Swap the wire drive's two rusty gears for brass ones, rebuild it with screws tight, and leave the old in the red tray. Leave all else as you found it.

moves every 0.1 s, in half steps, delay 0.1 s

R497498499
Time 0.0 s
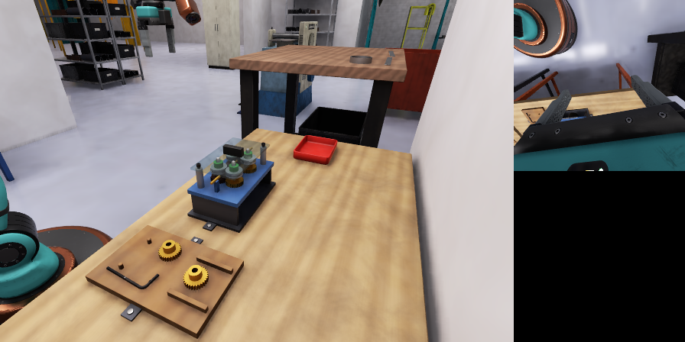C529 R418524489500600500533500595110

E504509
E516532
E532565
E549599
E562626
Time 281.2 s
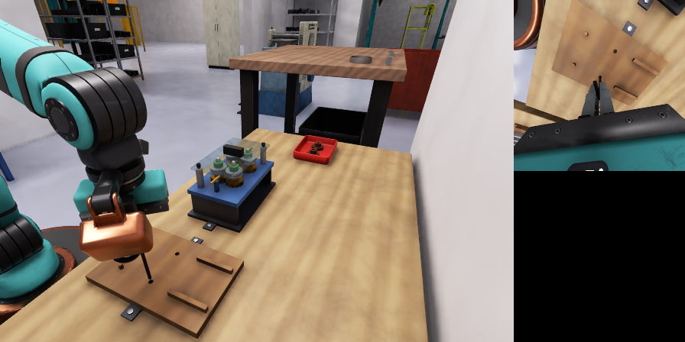C529 R450580331500600503596499529005

hold
R499500502
R500504500
R500508500
R500512500
R498512501
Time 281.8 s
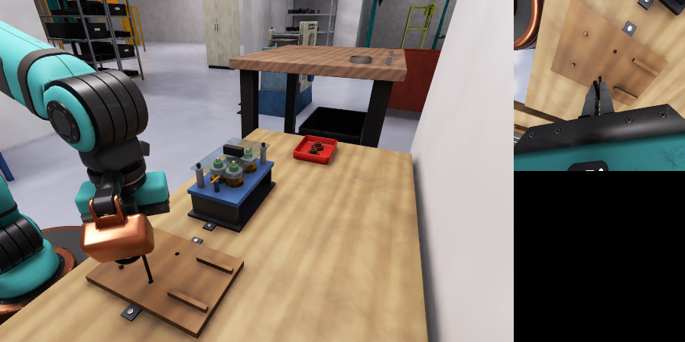C529 R451581331500600503596499529005

R498512501
R498512501
R499512502
R500514500
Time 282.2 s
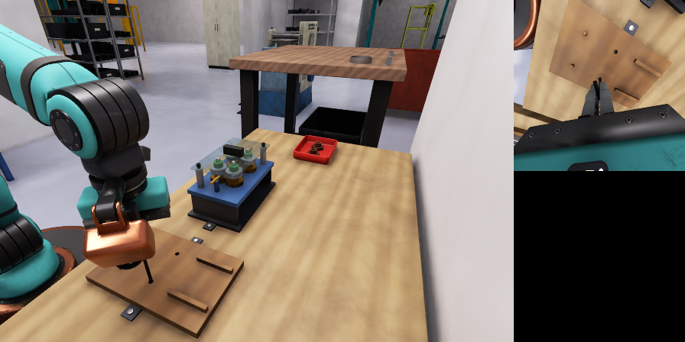C529 R451583331500600503596499529005

R499512502
R498510501
R498506501
hold
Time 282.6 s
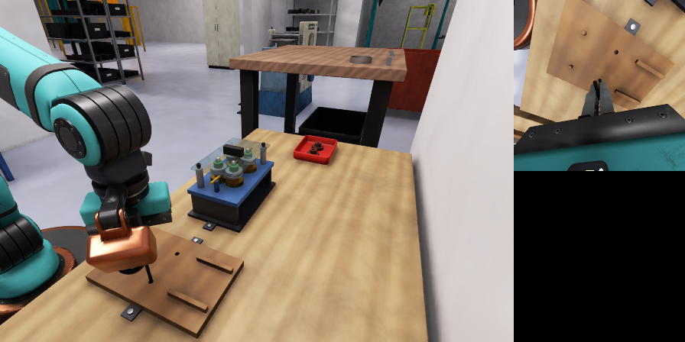C529 R451585331500600502596499529005

hold
R498502501500500500526
hold
hold
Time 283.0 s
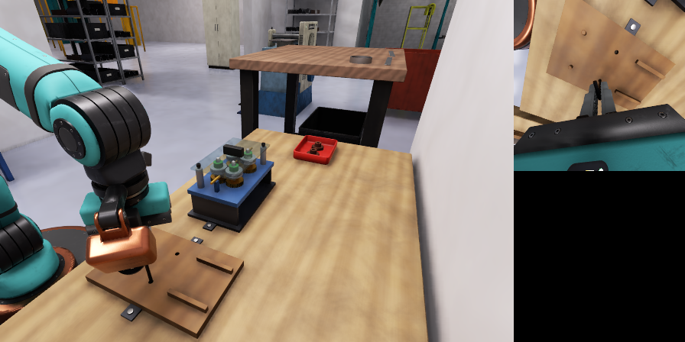C529 R451586331500600502596499529019

hold
R500494500
R500484500
R500468500
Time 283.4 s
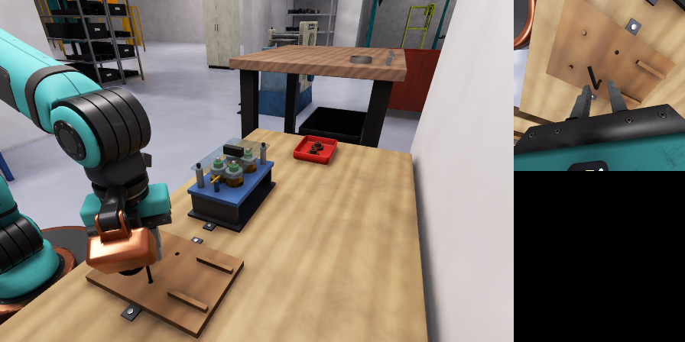C529 R451586331500600502596499529031

R498448501
R496432501498496501500
R488434498486480498500
R479448494472458496500
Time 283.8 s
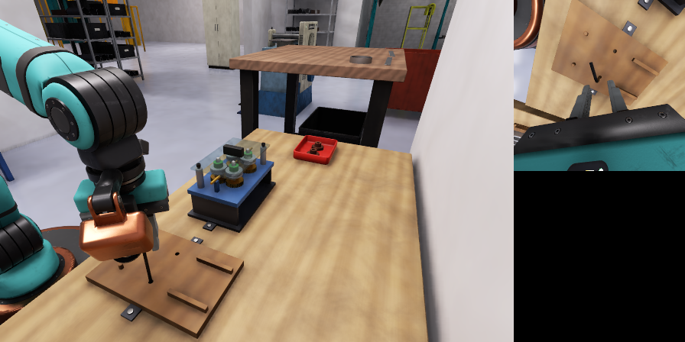C529 R450578331500600502595499530031

R472468491461438491500
R466482489454426486500
R468492488452420481500
R469494490451418476500
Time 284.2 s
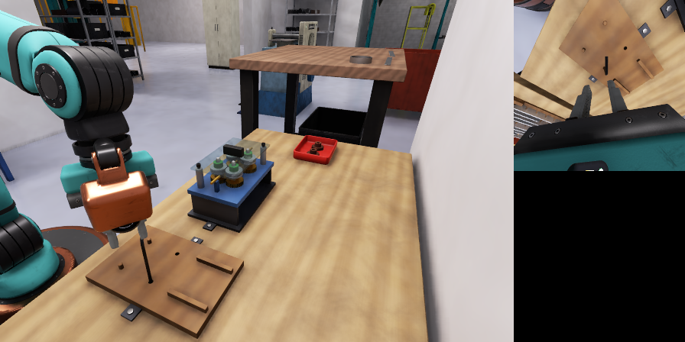C529 R447574329507598483582504557031

R471496492454416471500
R474498495457416467500
R480500498464422462500
R484502501470428462500
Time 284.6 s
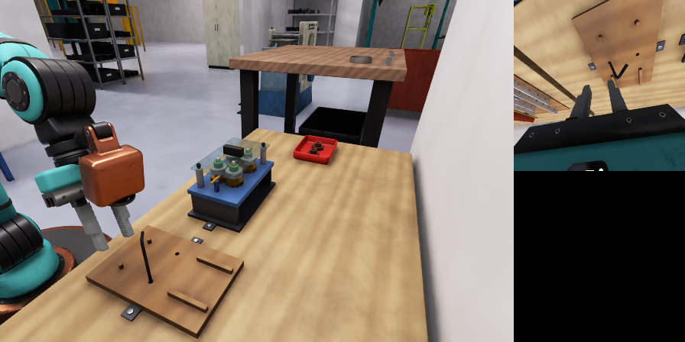C529 R442574328536588469546512588031

R488504504476434463492
R493506503482442466500
R495506504486450469500
R497506503489454470500
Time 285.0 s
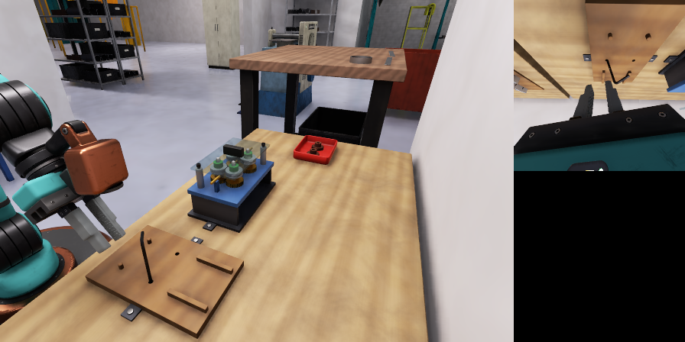C529 R441575329560576477517516597023

R497508505491456471500
R499510506492456471500
R501510508494456470500
R502512508495456470500
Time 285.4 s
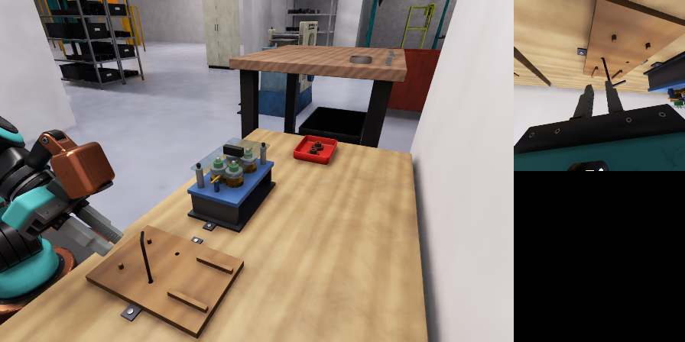C529 R441577329573567488499518598023

R506512508497454470500
R505514510501450468500
R507510509500458472500
hold
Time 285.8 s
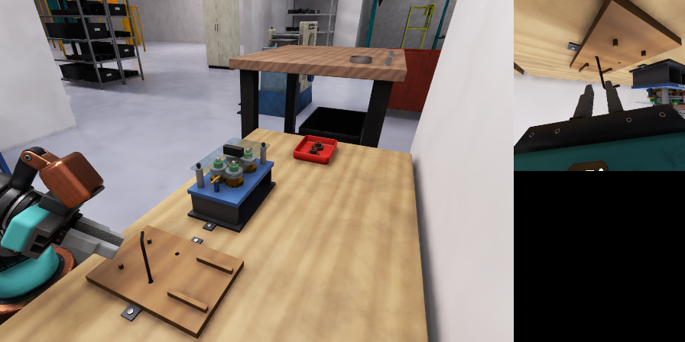C529 R442579331583555507478521595023

hold
hold
R498498501501498498500
hold
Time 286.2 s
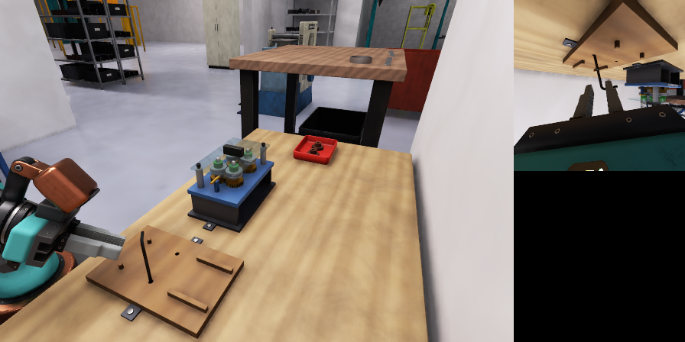C529 R442580331586549514472523593023

hold
R506502502500494500500
R515508505498490499500
R527514506496486499500
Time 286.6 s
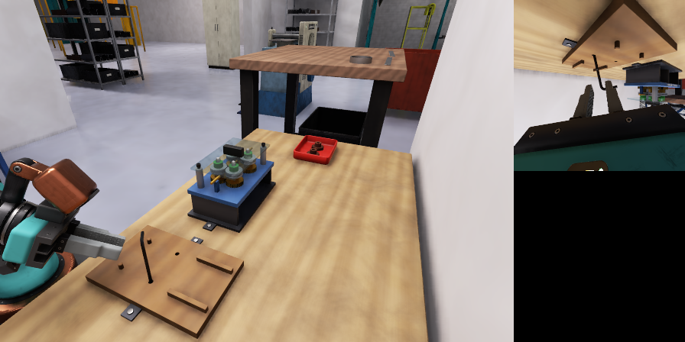C529 R442580331586549515471523593023

R533520509496486499500
R533518509
R529516508
R519510505500498500500
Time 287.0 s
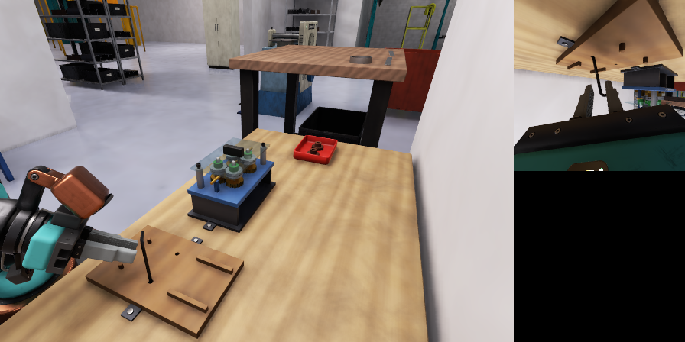C529 R447583332585549520465524590023

hold
hold
hold
R499498502500500500497
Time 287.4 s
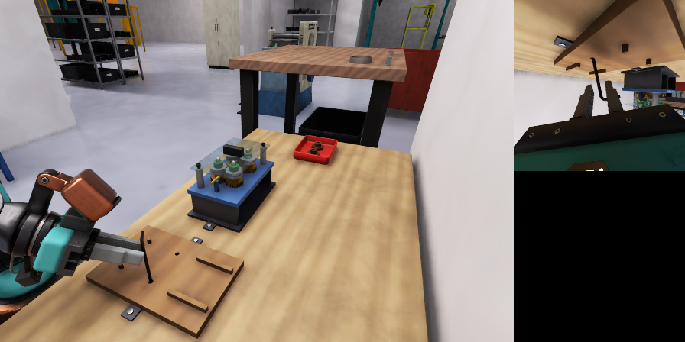C529 R449584333585549520464524590023

hold
R499498502500500500497
hold
R499496502500500500497
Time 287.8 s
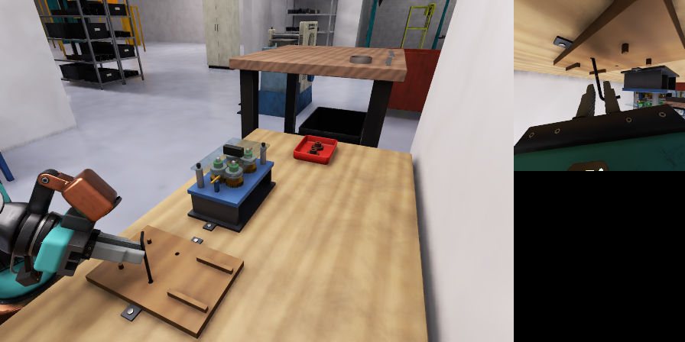C529 R449584333585549520464524590017

hold
R499496502500500500497
R497498501
R497498501500500500497
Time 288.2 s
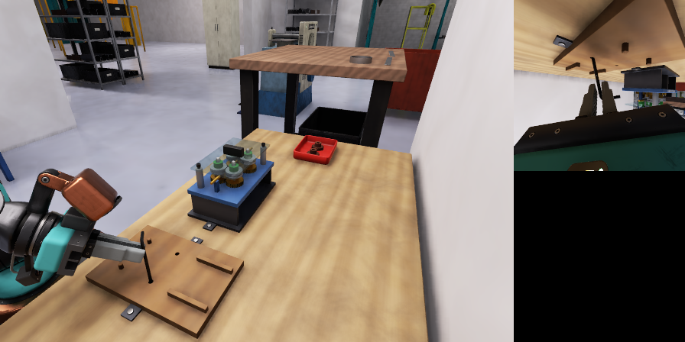C529 R449584333585549521464524590011

hold
R497498501500500500497
hold
hold
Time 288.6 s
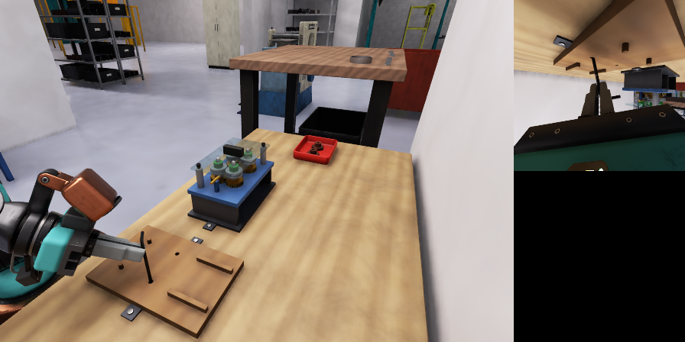C529 R449584333585549520464524590005

R497498501500500500507
hold
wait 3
R499484504
R498468506
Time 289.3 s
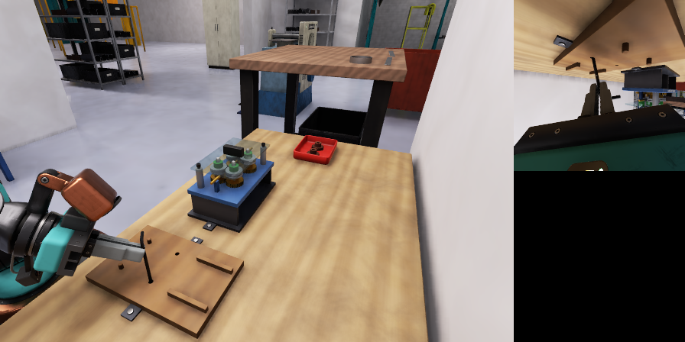C529 R449584333585549520464524590005

R495448507
R495440507499502502500
R496448500495512517500
R498462493490524537500
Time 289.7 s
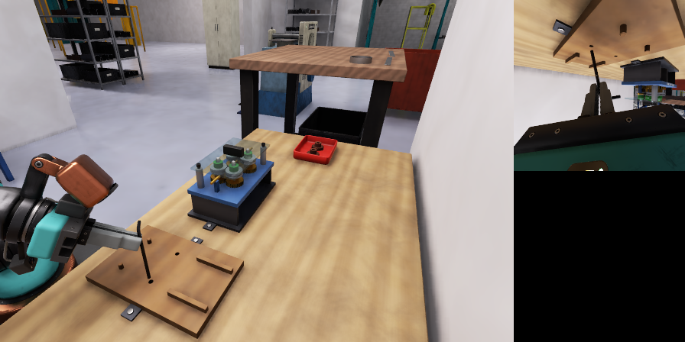C529 R449577333584550520465524590005

R499474487488534549500
R497480484488540555500
R496484482490542556500
R495488482493544560500
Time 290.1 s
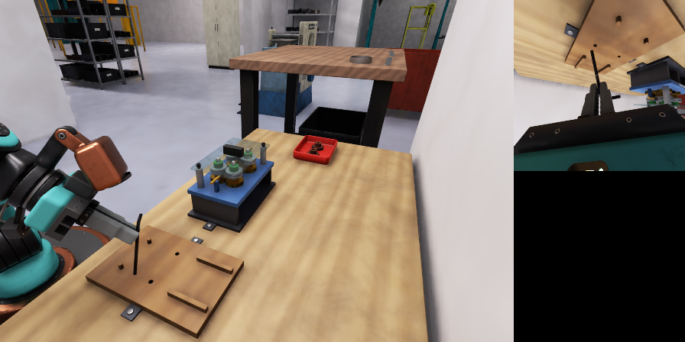C529 R449574332571570505474520594005

R493492480494544563500
R492500480498548567500
R489506480502550571500
R486516484507552573500
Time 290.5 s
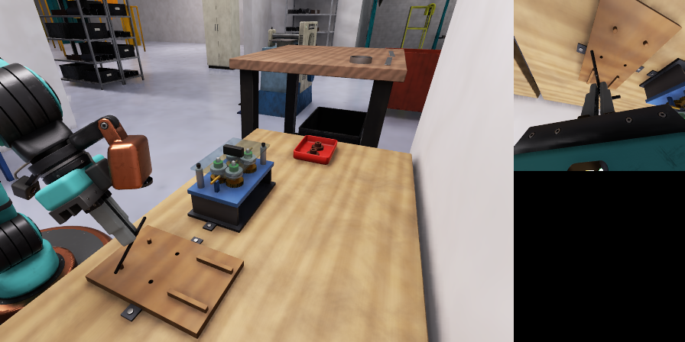C529 R448573329544589490490516598005

R485524487512554575500
R484536492518554574500
R486544496522554573500
R486552499529552572500
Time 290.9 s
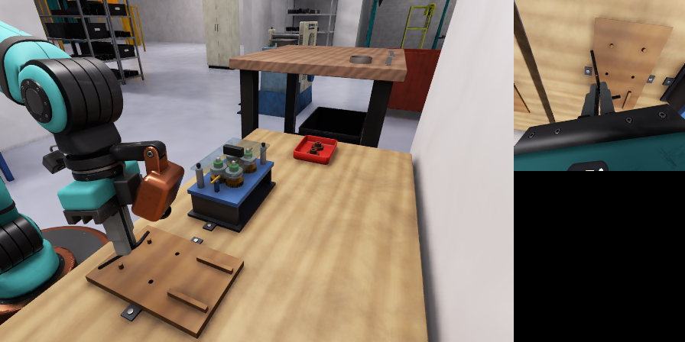C529 R446577327503599490513510599005

R486556502533552570500
R489560505537550565500
R492564507538546560500
R494560506528534543500
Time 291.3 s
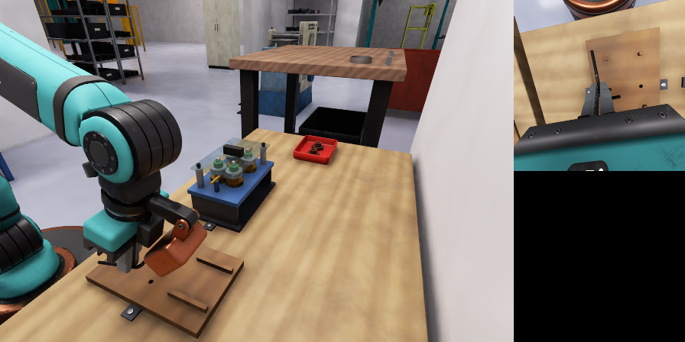C529 R445587327465593513540502592005

R496554506518522527500
R495534504
R497518504505504504500
hold
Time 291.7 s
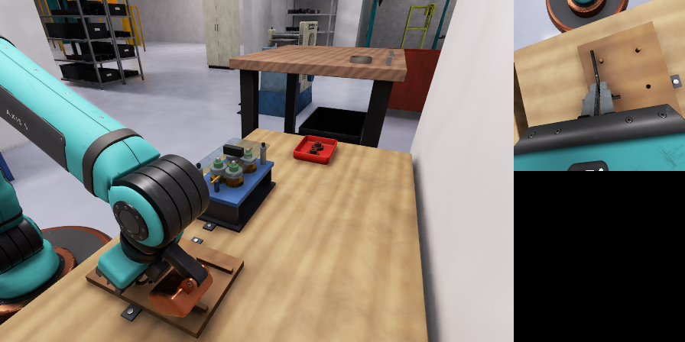C529 R444594328456587524548500588005

hold
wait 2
R498500501
R498504501
R498506501
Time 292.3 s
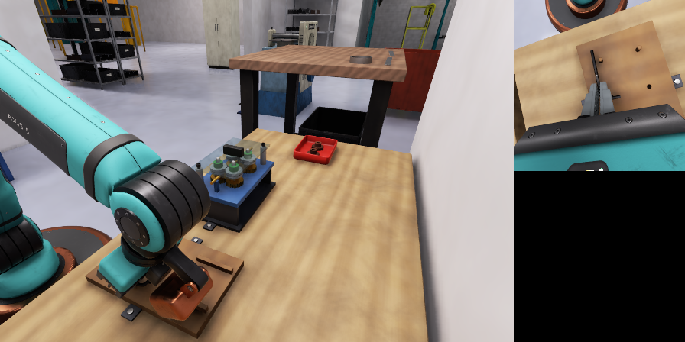C529 R444595328456586524548500588005

R498508501
R498508501
hold
R498498501
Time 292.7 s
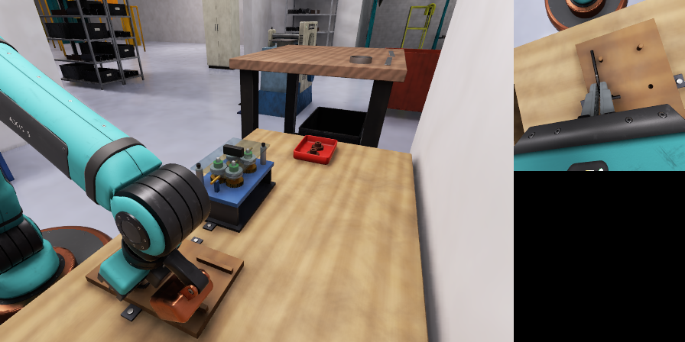C529 R444596328456586524548500588005

hold
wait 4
R498498501500500500513
hold
hold
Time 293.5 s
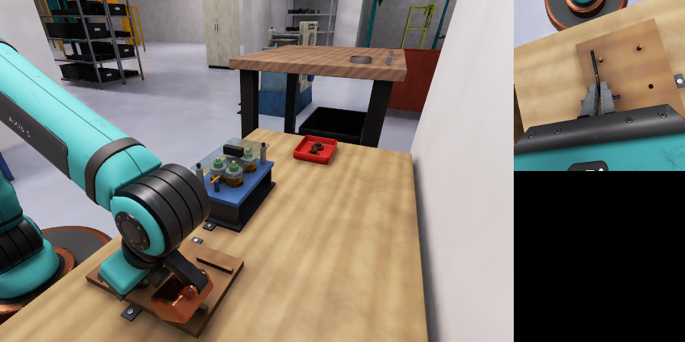C529 R444596328456586525548500588018

hold
R498496501
R504488498
R510476497
R520452491498500496500
R527428487496500493540
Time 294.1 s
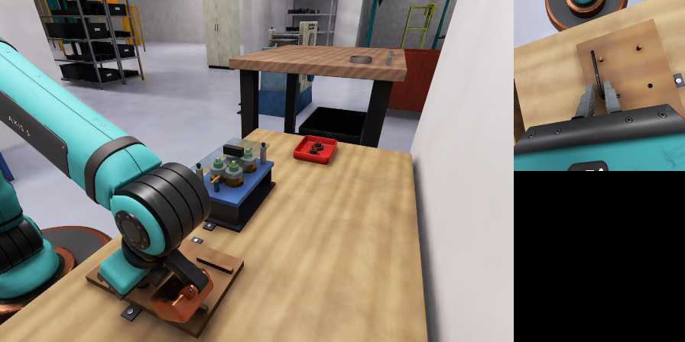C529 R445594327456586525548500588018

R526402486491500484540
R523384488487500475540
R516370491482500467540
R512364493479500461540
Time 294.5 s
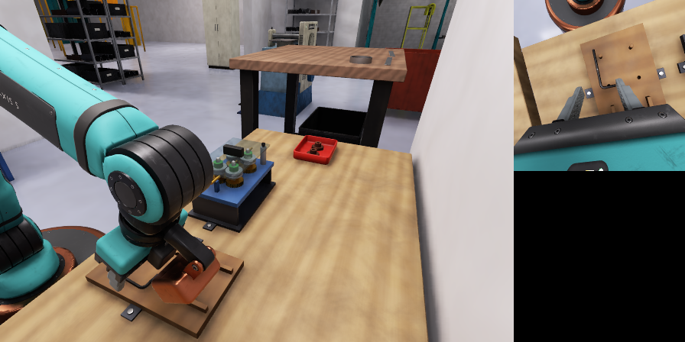C529 R449580325463591521548500588077

R512362493478500460523
R512362493478500460500
R513366495479500461500
R512374496480500463500
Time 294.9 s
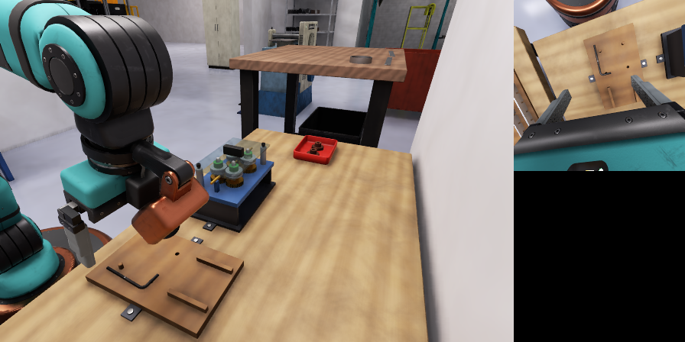C529 R452560324483598510548500588110

R508398498484500470500
R505426497488500477500
R502454499
hold
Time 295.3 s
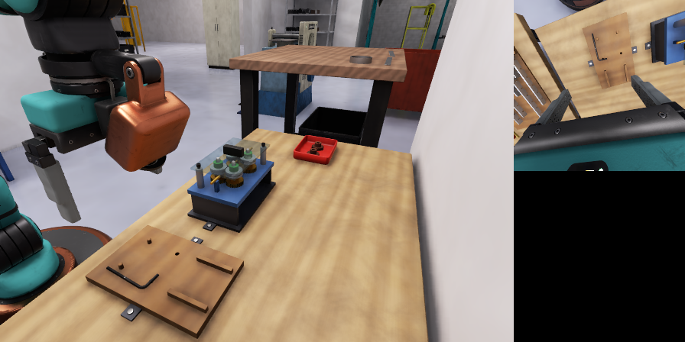C529 R453545323498600502548500588110

hold
hold
hold
hold
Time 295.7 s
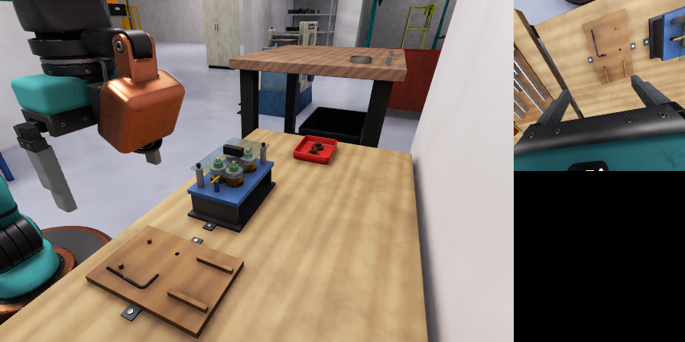C529 R453543323500600500548500588110

R498498501
hold
hold
hold
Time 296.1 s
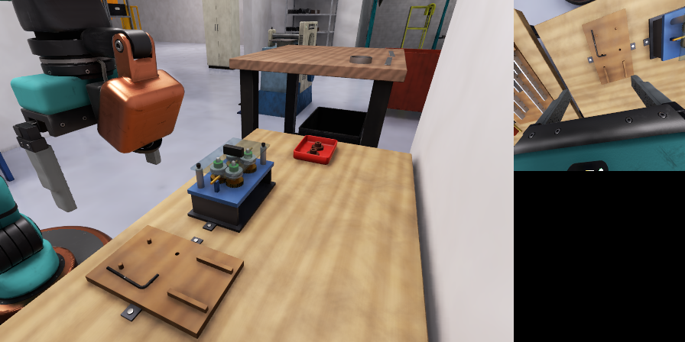C529 R453543323500600500548499588110

hold
hold
hold
hold
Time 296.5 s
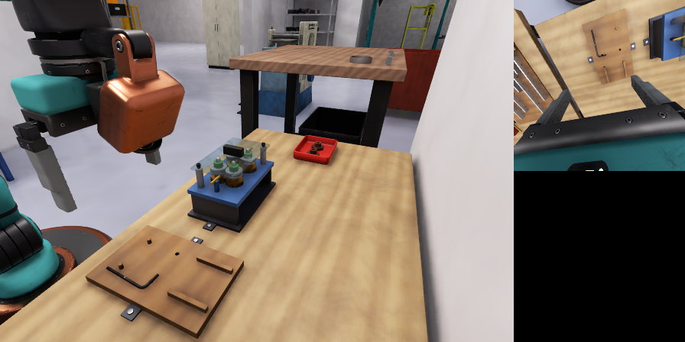C529 R453543323500600500548499588110

done
